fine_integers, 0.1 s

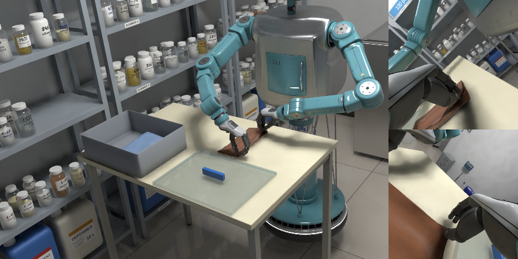R 540 13 31, 0 8 -100, 1 100 8, 25, tips 15 27 124, 21 67 126, 4 67 125. L 329 -6 35, -1 -41 -91, 1 91 -41, 0, tips 15 -44 123, 22 -53 125, 5 -52 123. Base. Camera 1858 994 953, -66 -61 -44, -63 76 -12
53991,1299,3093,-197,-31363,-1277,2512,1454,2699,12450,2131,6736,12559,439,6685,12507,32869,-557,3503,-149,-30688,6493,0,1458,-4363,12274,2201,-5282,12515,511,-5173,12310,0,0,0

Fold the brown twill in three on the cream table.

53923,1439,3027,-196,-31363,-1154,2523,1481,2753,12459,2124,6682,12555,442,6692,12503,32883,-553,3497,-141,-30687,6487,0,1841,-6726,11121,1987,-3472,11597,453,-4689,12060,0,16,-1
